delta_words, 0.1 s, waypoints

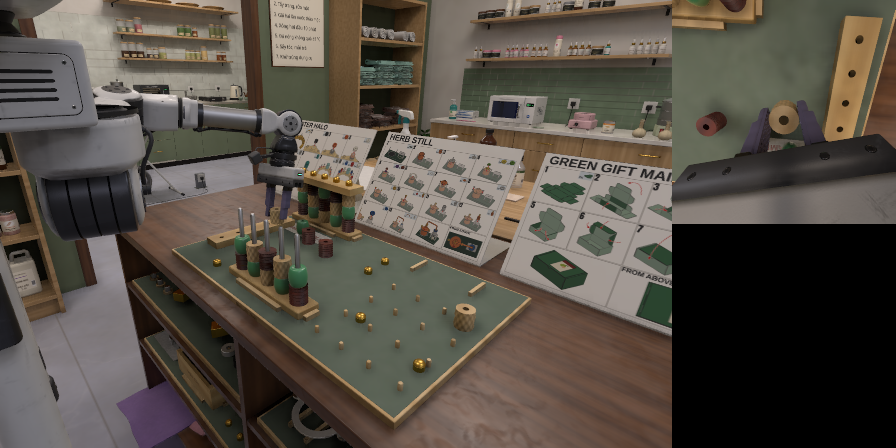R -150 330 931, -13 97 -21, -87 -1 50, 34. Base. Camera 431, 0 36 93, 100 -1 0

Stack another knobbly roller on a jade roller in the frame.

R left 12 up 38 near 39 cw 4 close 13 B500500500
